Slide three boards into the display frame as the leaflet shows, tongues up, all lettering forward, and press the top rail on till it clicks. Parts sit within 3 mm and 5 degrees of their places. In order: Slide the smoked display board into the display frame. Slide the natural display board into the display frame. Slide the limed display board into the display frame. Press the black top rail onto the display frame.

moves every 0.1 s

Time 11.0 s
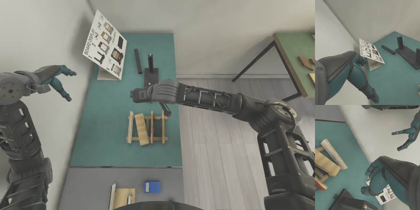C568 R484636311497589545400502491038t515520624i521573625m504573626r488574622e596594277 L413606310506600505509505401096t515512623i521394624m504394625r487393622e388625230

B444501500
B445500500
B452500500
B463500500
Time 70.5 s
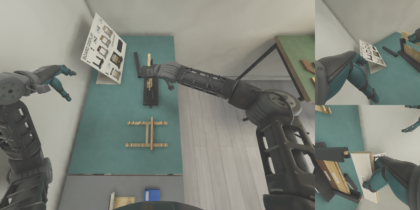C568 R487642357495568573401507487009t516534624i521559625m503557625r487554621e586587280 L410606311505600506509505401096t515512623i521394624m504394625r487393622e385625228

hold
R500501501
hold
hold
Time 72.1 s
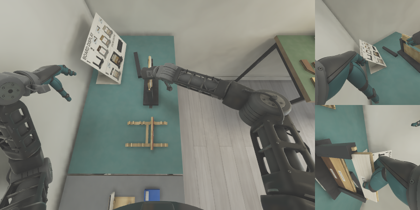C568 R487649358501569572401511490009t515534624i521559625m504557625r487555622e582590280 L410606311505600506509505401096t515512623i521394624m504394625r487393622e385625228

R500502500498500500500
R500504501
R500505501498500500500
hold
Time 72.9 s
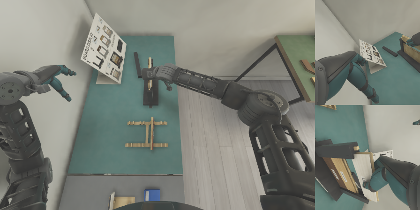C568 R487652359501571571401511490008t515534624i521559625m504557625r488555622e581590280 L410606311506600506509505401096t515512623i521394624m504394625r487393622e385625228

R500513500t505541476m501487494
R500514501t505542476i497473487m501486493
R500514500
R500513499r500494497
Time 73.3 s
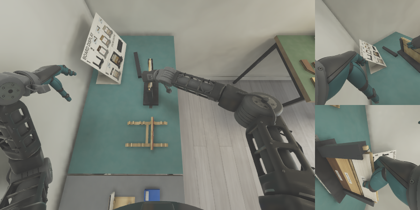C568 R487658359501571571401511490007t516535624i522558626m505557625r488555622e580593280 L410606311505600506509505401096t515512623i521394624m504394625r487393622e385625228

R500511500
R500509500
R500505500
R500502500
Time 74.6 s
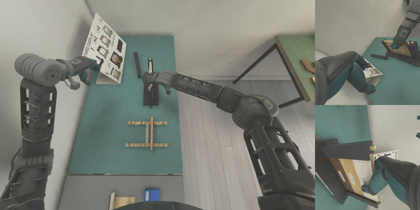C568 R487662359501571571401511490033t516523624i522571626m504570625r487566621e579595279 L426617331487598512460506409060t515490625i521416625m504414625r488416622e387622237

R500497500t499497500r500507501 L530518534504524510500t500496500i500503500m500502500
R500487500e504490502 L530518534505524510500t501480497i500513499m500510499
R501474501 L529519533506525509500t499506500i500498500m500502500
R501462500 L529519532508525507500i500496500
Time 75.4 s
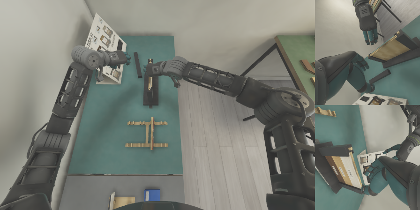C568 R497639355500572570401510489035t515522624i521572626m504572625r487572622e591584279 L451633361484588545408504461052t514486624i521420625m504420625r488419622e399618254

R546494482498500500500e543489481 L526518530509523506500
R546498479497500500500 L520514524507519505500
R544496476497500501500 L514509517506513503500
R542497472497500501500 L507505509503507501500
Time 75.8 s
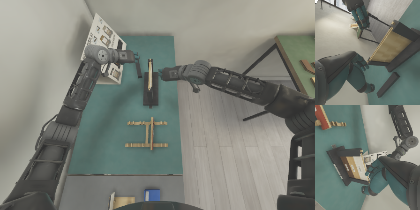C568 R516637345499574567401509489035t515522624i521572626m504572625r487572622e610580269 L459638371492582556401500485052t514486624i521420625m504420625r488419622e406616261

R538497471497500501500
R530497477497500501500 L500501500
R520498484498500501500
R510499492
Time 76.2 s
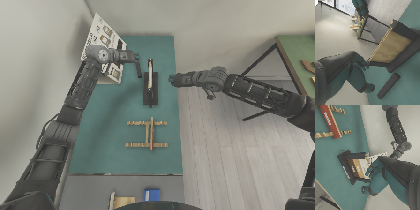C568 R528636336498576565401507489035t515522624i521572626m504572625r487572622e622578258 L459638371492582557401500486052t514486624i521420625m504420625r488419622e407616262

hold
hold
hold
hold
B508500500
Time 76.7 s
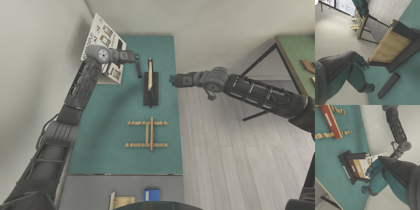C568 R528636336498576565401507489035t515522624i521572626m504572625r487572622e623578257 L459638371492582557401500486052t514486624i521420625m504420625r488419622e407616262

B522500500
B537500500
B548499500
B555499500
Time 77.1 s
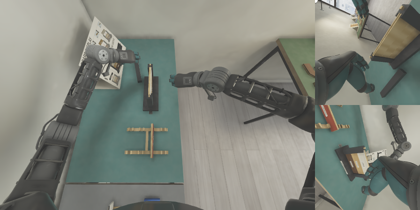C568 R529633342498576565401507489035t515522624i521572626m504572625r487572622e624575263 L461635377492582557401500486052t514486624i521420625m504420625r488419622e408613268

B557500501
B554500501
B545500500
B533500500
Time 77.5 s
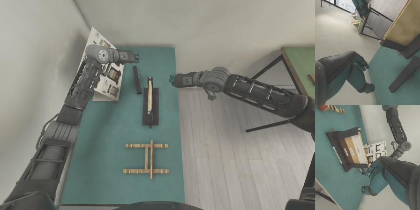C568 R529631343498576565401507489035t515522624i521572626m504572625r487572622e624573263 L460633378492582557401500486052t514486624i521420625m504420625r488419622e408611268

B519499500
hold
hold
hold
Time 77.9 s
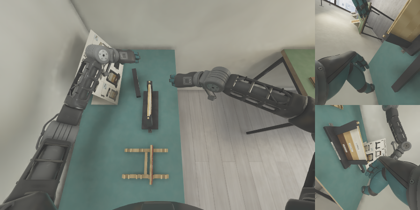C568 R531632338498576565401507489035t515522624i521572626m504572625r487572622e625574259 L462634373492582556401500486052t514486624i521420625m504420625r488419622e410612265

hold
hold
hold
hold
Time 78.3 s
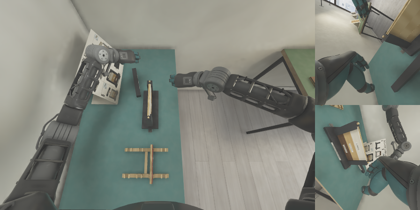C568 R531632338498576565401507489035t515522624i521572626m504572625r487572622e625574259 L462634373492582557401500486052t514486624i521420625m504420625r488419622e410612265

hold
hold
L500514500
L499529500
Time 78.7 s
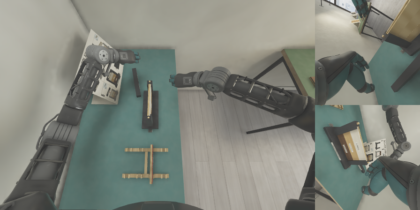C568 R531632339498576565401507489035t515522624i521572626m504572625r487572622e625574259 L462635374492582557401500486052t514486624i521420625m504420625r488419622e410613264

L499543500
L498550501
L499554500
L499551500
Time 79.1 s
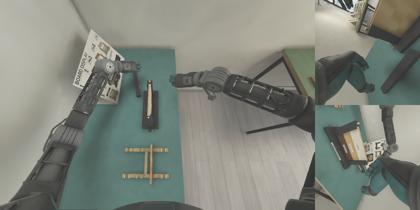C568 R531632338498576565401507489035t515522624i521572626m504572625r487572622e625574259 L461657374492582556401500486052t514486624i521420625m504420625r488419622e413618261

L500541500
L499529500501500501500
L500515500
hold
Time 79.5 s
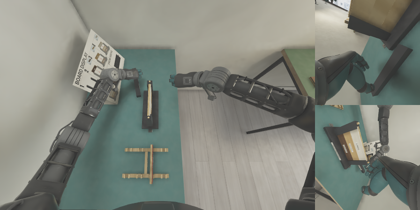C568 R531632338498576565401507489035t515522624i521572626m504572625r487572622e625574259 L461671374492582557401500486052t514486624i521420625m504420625r488419622e417620261

hold
hold
L499512500
L499525501
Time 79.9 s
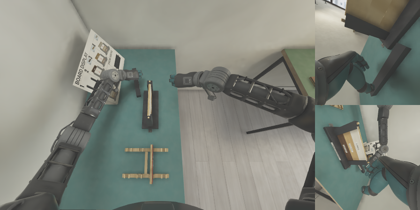C568 R531632339498576565401507489035t515522624i521572626m504572625r487572622e625574259 L461675374492582557401500486052t514486624i521420625m504420625r488419622e417620261

L500532500
L500532500
L500528500
L500522500
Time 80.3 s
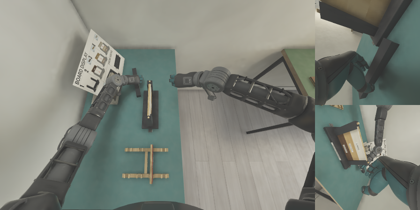C568 R531632338498576565401507489035t515522624i521572626m504572625r487572622e625574259 L461687374492582557401500486052t514486624i521420625m504420625r488419622e423621262

L500512500
hold
L500500500
hold
Lt501494500i500505500m500504500r500505500
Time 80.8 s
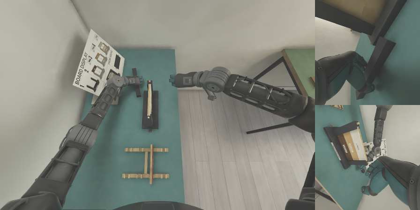C568 R531632338498576565401507489035t515522624i521572626m504572625r487572622e625574259 L461689374492582557401500486052t514486624i521420625m504420625r488419622e425621263

hold
Li500505500m500504500r500505500
Lt500497500i500505500m500504500r500505500
Lt500497500i500504500m500504500r500505500
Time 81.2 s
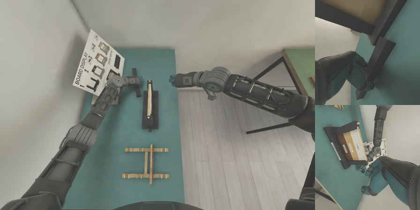C568 R531632338498576565401507489035t515522624i521572626m504572625r487572622e625574259 L461689374492582557401500486040t515481624i521426625m504425625r488425622e425621263

Li500504500m500504500r500505500
Lt500497500i500499500m500504500r500505500
Lt500497500i500499500m500504500r500505500
Lt500497500m500504500r500505500
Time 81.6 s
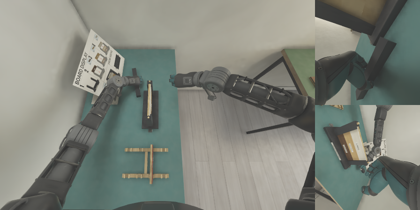C568 R531632338498576565401507489035t515522624i521572626m504572625r487572622e625574259 L461689374492582557401500486034t515477624i521427625m504429625r488432622e425621263

Lt500497500m500499500r500505500
Lt500497500r500505500
Lt500496500r500505500
Lt500501500r500497500
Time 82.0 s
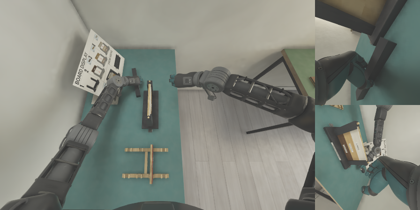C568 R531632338498576565401507489035t515522624i521572626m504572625r487572622e625574259 L461689374492582557401500486032t516475624i521427625m504428625r487437622e425621263

Lt500494499i500504500m500503500
Lt501486496i500508498m500505499
Lt501481495i500511498m500506499
L501498500t501483495m500505498r500500499
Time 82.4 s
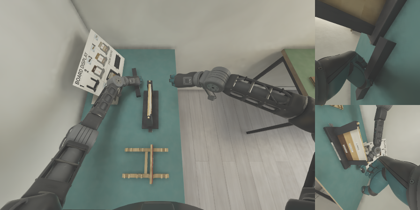C568 R531632338498576565401507489035t515522624i521572626m504572625r487572622e625574259 L461689374492582557401500486027t516472624i521429625m504430625r488434622e425621263

L500485500t501483495i499511498m500507498r500504499
L500470501t501483495r500503499
L499456501
L500447501
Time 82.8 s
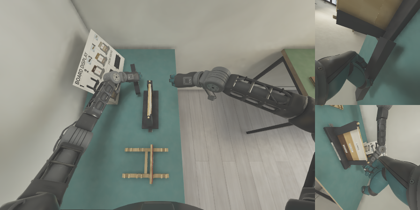C568 R531632338498576565401507489035t515522624i521572626m504572625r487572622e625574259 L461675374492582557401500486027t516472624i520430625m504431625r487436621e419621261

L500444501
L500444501
L500444499
L502446496
